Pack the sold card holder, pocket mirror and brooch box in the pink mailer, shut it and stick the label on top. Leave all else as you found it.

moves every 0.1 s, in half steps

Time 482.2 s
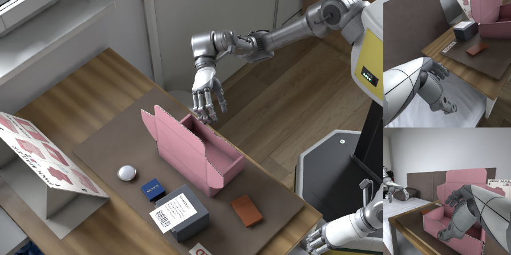C555 R511862517537567435455452425077t511504634i525598635m506598635r489598631e550898617 L583878419494598516593500536077t511496634i525402636m506402635r489401631e696843400

hold
R501498502
hold
L502496501
R502488501e500492494 L502488501e496486499
R502472501e500476494 L501472502e496472499
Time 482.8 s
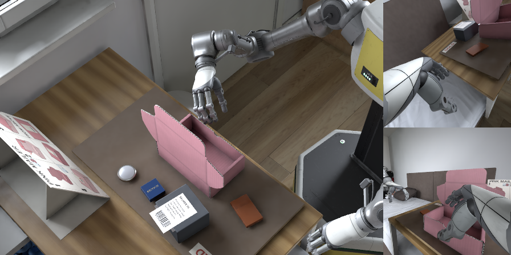C555 R511861517537566435454452425077t511504634i525598635m506598635r489598631e550897617 L583877419494598516593500536077t511496634i525402636m506402635r489401631e696842400

R501456502e497460495 L501456502e496460499
R501448502e492452498 L501446502e494454498
R502450501e494454498 L502450501e494456498
R502454501e497456497 L500454500e496458499
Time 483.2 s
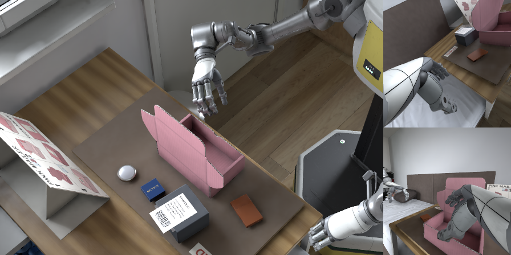C555 R511851517537567435455452425077t511504634i525598635m506598635r489598631e549888617 L583867419494598516593500536077t511496634i525402636m506402635r489401631e696832400

R502456501e499458498 L500456500e496460499
R501458502e499460498 L502456501e496462499
R501464502e501464498 L502464501e498466501
R502476501e507470498 L501476502e498474501
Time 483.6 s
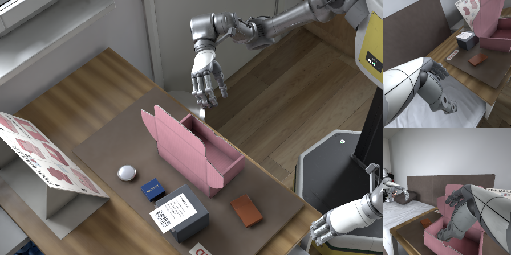C555 R511842517537567435455452425077t511504634i525598635m506598635r489598631e549879617 L583858419494598516593500536077t511496634i525402636m506402635r489401631e696823400

Re507486498
hold
R501498502
L502496501
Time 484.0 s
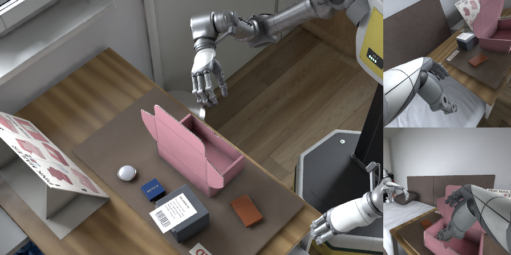C555 R511842517537567435454452425077t511504634i525598635m506598635r489598631e550877617 L582857419494598516593500536077t511496634i525402636m506402635r489401631e696822400

hold
B501498501
B503491502
B507480505
